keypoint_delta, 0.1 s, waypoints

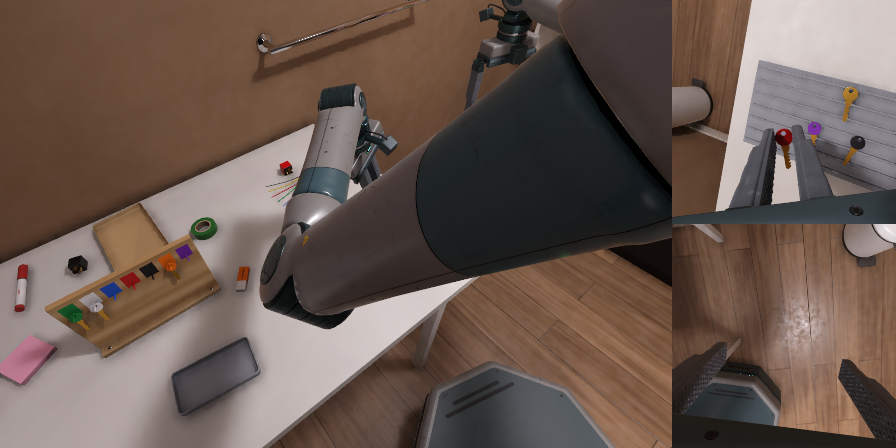R 383 491 844, 0 100 0, 93 0 37, 128. L 58 556 604, 25 95 20, -49 30 -82, 19. Base. Camera 655, -5 74 67, 100 6 0

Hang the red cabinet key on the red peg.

R500500500500500500500500500 L433493423537477562502471554 B500500500
